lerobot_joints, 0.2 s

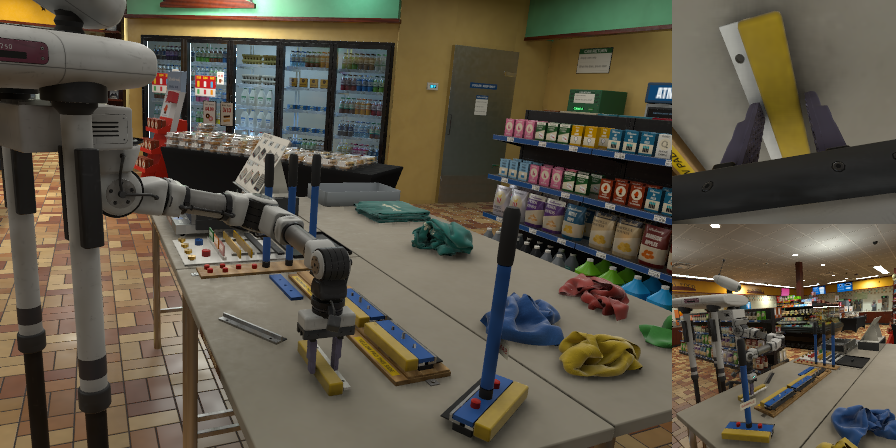R joints 6 78 96 105 103 88 4, 482 -414 28, -1 1 -100, -90 44 1, 40. Torso joints 675. Base. Camera -286 -1088 583, 73 64 -24, 66 -74 6
{"j1.pos": 5.6, "j2.pos": 77.7, "j3.pos": 96.1, "j4.pos": 105.4, "j5.pos": 102.9, "j6.pos": 87.6, "j7.pos": 4.2, "grip.pos": 37, "t1.pos": 675.2, "forward.pos": 0.0, "left.pos": 0.0, "turn_left.pos": 0.0}

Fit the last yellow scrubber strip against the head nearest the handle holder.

{"j1.pos": 5.6, "j2.pos": 77.7, "j3.pos": 96.1, "j4.pos": 105.4, "j5.pos": 102.9, "j6.pos": 87.6, "j7.pos": 4.2, "grip.pos": 0, "t1.pos": 675.1, "forward.pos": 0.1, "left.pos": -0.3, "turn_left.pos": 0.0}
